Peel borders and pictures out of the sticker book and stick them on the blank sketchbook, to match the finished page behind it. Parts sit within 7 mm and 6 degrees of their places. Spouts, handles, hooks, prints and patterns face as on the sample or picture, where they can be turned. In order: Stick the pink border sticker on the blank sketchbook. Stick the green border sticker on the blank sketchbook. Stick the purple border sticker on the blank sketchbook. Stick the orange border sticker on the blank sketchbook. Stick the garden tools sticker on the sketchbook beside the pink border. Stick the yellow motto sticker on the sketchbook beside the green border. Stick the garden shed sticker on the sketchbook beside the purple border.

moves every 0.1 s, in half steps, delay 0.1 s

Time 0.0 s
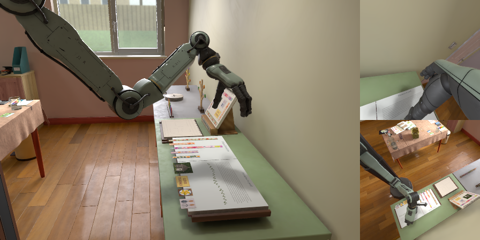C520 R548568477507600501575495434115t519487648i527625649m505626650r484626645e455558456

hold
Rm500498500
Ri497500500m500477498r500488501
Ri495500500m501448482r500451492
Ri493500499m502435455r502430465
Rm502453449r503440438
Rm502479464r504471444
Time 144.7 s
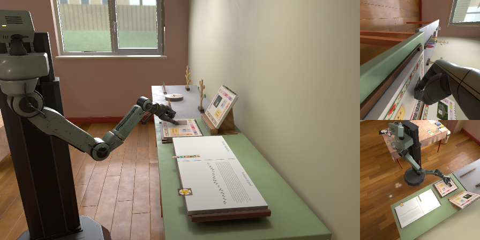C520 R494637623582557500495507600000t519545649i523560650m508553579r487551570e397646548

R500518500497500503500
Rt502505499m500500502r500500501
hold
R501518499t501504499i500499499
R502518496t500501500i500499500m500500499
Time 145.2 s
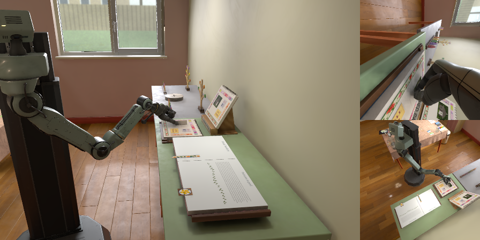C520 R494637623582557500495508600000t520544649i523561650m508553581r487550572e397646548

R502518493t500499500i500499500
R502518490i500499500
R502518487t500499500i500499500
R502518484t500499499i500499500
R502518482500502503500t500497499i500501499
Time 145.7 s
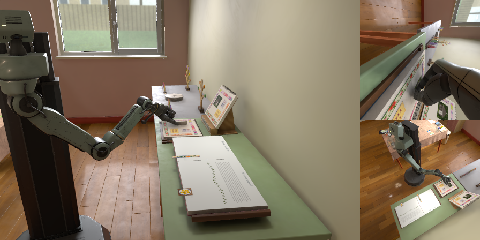C520 R494637622582557500494508600000t520542649i522564651m508553580r487550572e397647547

R502518479t499493499i499507499m500500503r500499502
R502518479t498488499i498515498m500499506r500499505
R501518477t498482499i499515496m500500503r500499506
R499518479t496478500i498516497m500500503r500499505
R498516483497500503500t498486500i499512498m500500503
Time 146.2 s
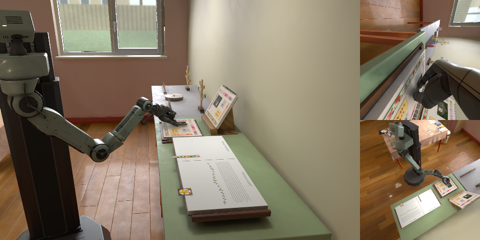C520 R495638618582557501495506600017t520531648i520582648m508553585r487549577e397648544

R499514493t500500501m500500503r500500502
Rt501506501i500501501m500500503
R499514499t500507501i500499502
Rt500505501i500497503
Rt500503500i500496502
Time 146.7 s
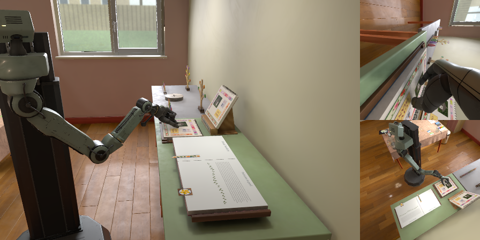C520 R495638616582557501495506600022t519529649i519588648m508552589r487549580e396649544

Rt500502500i500495502
R501512499i501495501
R501500499i501495501
R504494493494500503500i501494500
R508494482487500501500
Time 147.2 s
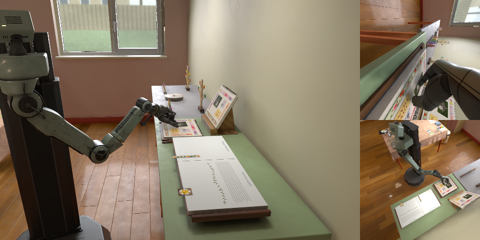C520 R494637617582558501494507600017t520531649i520583651m508552589r487549580e397648544

R508498476486500500500i500497499
R509502483i500499499
R517504492i500501500
R531504501
R542504507i500502500
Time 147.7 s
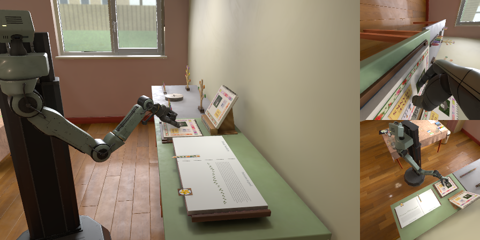C520 R497637612582557497494514599015t520531649i520579650m508553589r487549580e399647544

R546504511
R542504515
R525502523
R509504533i500503501
R496504545
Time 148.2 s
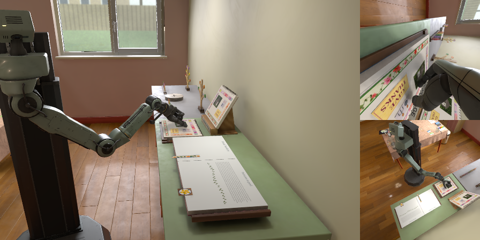C520 R507637616582558496495514599015t520532649i520579649m508553589r487549580e405640547

R490502551i499504501
R486504549
R479504536i499504501
R464504517
R452504501
